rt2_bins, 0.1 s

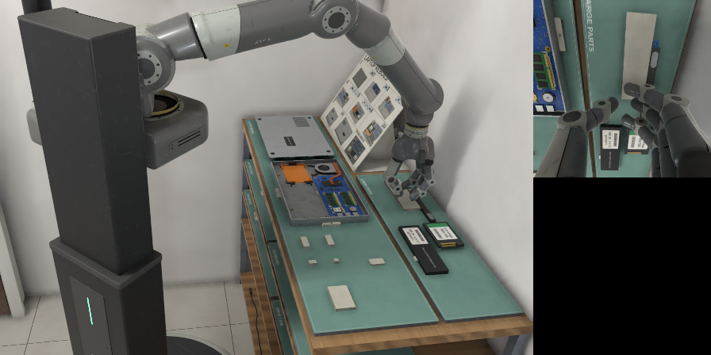R 601 -427 74, 2 -3 -100, 69 -72 3, 20, tips 0 -18 176, 30 11 173, 0 25 181, -30 10 172. Base. Camera -670 -773 837, 72 46 -51, 56 -83 5

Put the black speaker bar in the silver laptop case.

0 128 128 128 127 127 128 234 128 128 128 128 129 129 128 128 128 128 129 129 128 128 128
